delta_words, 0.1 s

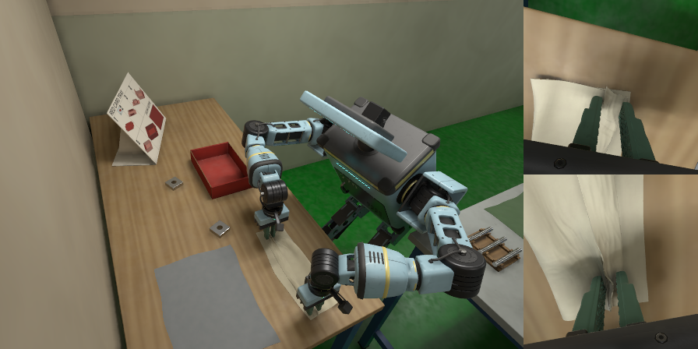R 83 873 731, 1 100 0, -89 1 -45, 14. L 206 863 455, 4 100 1, -89 4 -45, 21. Base. Camera 1688, 4 63 77, 100 -6 0

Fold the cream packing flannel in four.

R down 1 tipaway 0 close 1 L left 1 down 4 tipright 1 B500500500
